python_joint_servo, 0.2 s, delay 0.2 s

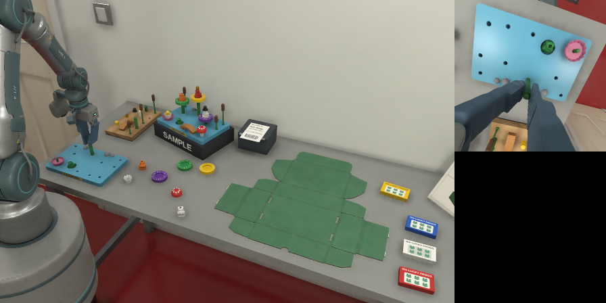R joints -20 22 124 1 32 18, 442 149 79, 2 1 -100, -3 100 1, 11. Torso joints 133. Base. Camera -438 -874 901, 73 37 -57, 45 -89 -1
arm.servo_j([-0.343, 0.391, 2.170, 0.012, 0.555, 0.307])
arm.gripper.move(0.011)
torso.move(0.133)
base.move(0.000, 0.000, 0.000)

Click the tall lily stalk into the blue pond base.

arm.servo_j([-0.341, 0.396, 2.163, 0.023, 0.563, 0.296])
arm.gripper.move(0.022)
